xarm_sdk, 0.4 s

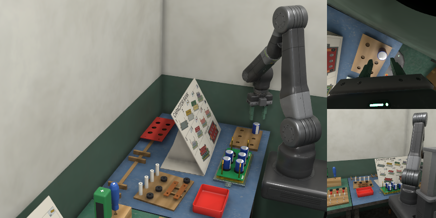R 256 -309 883, 0 1 -100, -86 -51 0, 50. Base. Camera 108 1512 1766, 29 -85 -43, -94 -33 2
arm.set_servo_cartesian([256.3, -309.3, 882.8, -179.8, 0.4, -59.6])
arm.set_gripper_position(390)
base.move(0.0, 0.0, 0.0)

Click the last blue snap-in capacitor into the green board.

arm.set_servo_cartesian([255.8, -315.1, 874.3, -180.1, 0.1, -60.3])
base.move(0.1, 0.0, 0.0)
